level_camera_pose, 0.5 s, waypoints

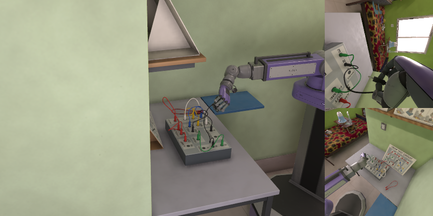R 260 883 1639, -70 69 -19, 26 0 -96, 0, tips 16 37 104, 19 56 103, 7 32 70, -8 29 64, -17 31 56. Base. Camera 1928, 0 47 88, 100 0 0
R565721660430569481526500404000t500500500i500500500m500500500r500500500l500500500 B500500500

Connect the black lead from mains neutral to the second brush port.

R564750665430569480528500404000t502518488i504484488r500500499l501500501
